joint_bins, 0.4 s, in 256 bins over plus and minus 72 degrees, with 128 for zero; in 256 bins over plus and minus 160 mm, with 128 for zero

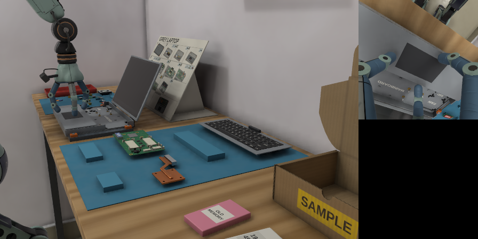R joints 2 -3 140 0 33 -91, 264 -10 58, -1 -1 -100, 0 100 -1, 81, tips 0 -51 147, 41 23 146, -41 24 147. Torso joints 210. Base. Camera 99 -1183 345, 41 87 -28, 90 -43 -2

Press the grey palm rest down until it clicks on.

128 128 128 128 128 128 144 128 128 128 128 128 128 127 128 128 128 128 128 128
